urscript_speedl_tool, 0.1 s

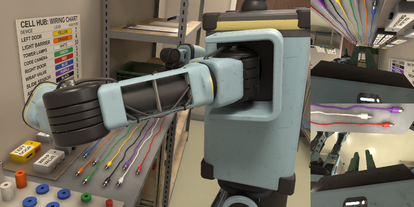R 132 440 1201, 24 97 -4, -3 5 100, 20. L -193 407 837, 32 56 77, -90 -8 43, 20. Base. Camera 546, 2 36 93, 100 -6 0

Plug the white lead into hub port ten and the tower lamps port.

speedl(in_tool([0.044, -0.043, 0.007, -0.07, -0.04, -0.18]), a=5) # right
rq_move(208) # right
speedl(in_tool([-0.017, -0.010, 0.020, -0.34, -0.26, -0.91]), a=5) # left
rq_move(209) # left
set_base([0.000, 0.000, 0.00])
